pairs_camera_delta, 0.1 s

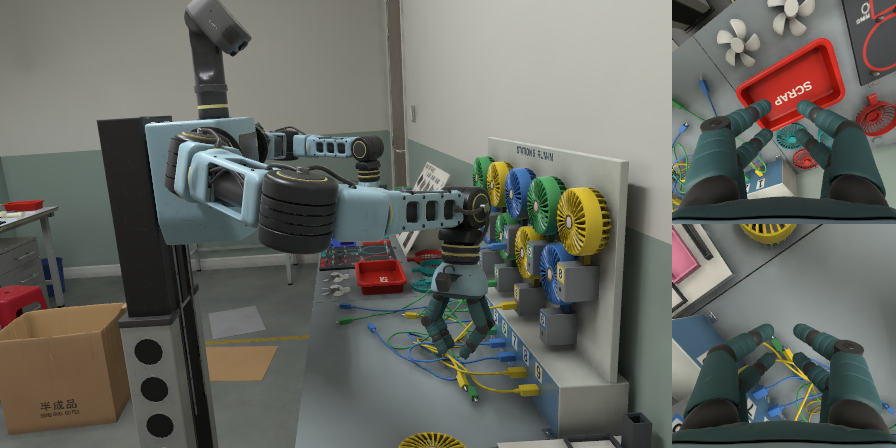R 194 193 824, -2 100 6, -86 -5 50, 19, tips 19 -18 131, 19 18 131, -19 18 131, -19 -18 131. L 100 13 1419, 7 97 22, 48 -22 85, 26, tips 18 21 131, 19 -21 131, -19 -21 131, -19 21 131. Base. Camera 1288, -7 -97 -22

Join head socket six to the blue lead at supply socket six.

R: position x=+8 y=+38 z=-27 rotation rx=-4.6 ry=-13.5 rz=-1.4 grip=+1 thumb thumb_x=+0 thumb_y=+0 thumb_z=+0 index index_x=+0 index_y=+0 index_z=+0 middle middle_x=+0 middle_y=+0 middle_z=+0 ring ring_x=+0 ring_y=-1 ring_z=+0 | L: position x=+0 y=+0 z=+0 thumb thumb_x=+0 thumb_y=+0 thumb_z=+0 index index_x=+0 index_y=-1 index_z=+0 middle middle_x=+0 middle_y=+0 middle_z=+0 ring ring_x=+0 ring_y=+0 ring_z=+0 | base forward=+0 left=+0 turn_left=+0.0
